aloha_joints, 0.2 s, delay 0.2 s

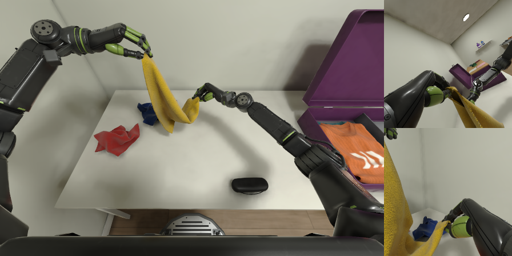R joints 50 28 -54 75 102 -24 -11, 621 -16 229, 10 77 -63, 85 27 46, 0, tips 16 41 125, 22 51 126, 8 49 126, -12 47 122, -28 49 110. L joints 71 49 -50 81 140 -63 -58, 533 147 460, 12 -70 -70, -14 69 -71, 0, tips 17 -57 121, 20 -70 127, 4 -62 123, -13 -60 122, -27 -62 109. Torso joints 474. Base. Head 0 52. Camera 100 1 676, 61 0 -79, 0 -100 0
[1.247, 0.864, -0.869, 1.418, 2.451, -1.092, -1.019, 0.00, 0.017, -0.057, 0.121, 0.020, -0.070, 0.127, 0.004, -0.062, 0.123, -0.013, -0.060, 0.122, -0.027, -0.062, 0.109, 0.871, 0.494, -0.947, 1.304, 1.787, -0.417, -0.192, 0.00, 0.016, 0.041, 0.125, 0.022, 0.051, 0.126, 0.008, 0.049, 0.126, -0.012, 0.047, 0.122, -0.028, 0.049, 0.110, 0.474, 0.000, 0.000, 0.000, 0.001, 0.906]

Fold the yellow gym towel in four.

[1.174, 0.869, -0.860, 1.388, 2.423, -1.081, -1.086, 0.00, 0.020, -0.084, 0.103, 0.020, -0.043, 0.117, 0.004, -0.058, 0.122, -0.013, -0.060, 0.122, -0.027, -0.062, 0.109, 0.963, 0.523, -0.843, 1.163, 1.878, -0.701, -0.452, 0.00, 0.020, 0.082, 0.101, 0.018, 0.027, 0.114, 0.005, 0.039, 0.119, -0.012, 0.047, 0.122, -0.028, 0.050, 0.110, 0.474, 0.000, 0.000, 0.000, -0.001, 0.907]
